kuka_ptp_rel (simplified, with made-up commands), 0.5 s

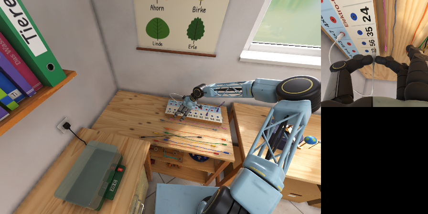R joints 43 65 60 103 118 -34 62, 790 64 126, 23 34 -91, -93 37 -10, 4, tips 0 -16 159, 30 95 177, 0 11 161, -30 95 176. Torso joints 561. Base. Camera 20 207 934, 70 4 -72, 5 -100 0

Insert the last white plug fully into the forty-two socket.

PTP_REL {A1 1.12, A2 12.95, A3 3.53, A4 -6.64, A5 5.31, A6 9.10, A7 -5.28}
GRIP(0.0)
SET_torso({t1 0.9})
